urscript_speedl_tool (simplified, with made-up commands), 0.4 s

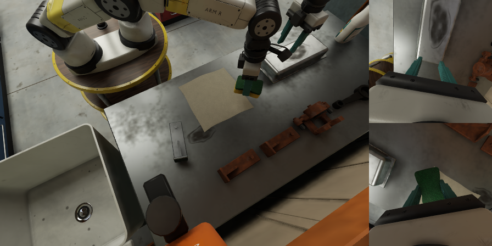R 227 537 384, 16 99 -5, -32 0 -95, 55. L 388 492 541, 0 100 0, 46 0 -89, 52. Camera 629, -2 92 40, 100 3 0

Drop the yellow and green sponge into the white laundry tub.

right: speedl(in_tool([-0.077, 0.077, -0.032, 0.01, -0.03, -0.16]), a=5)
right: rq_move(130)
left: speedl(in_tool([0.000, 0.000, 0.000, 0.00, 0.00, 0.00]), a=5)
left: rq_move(135)
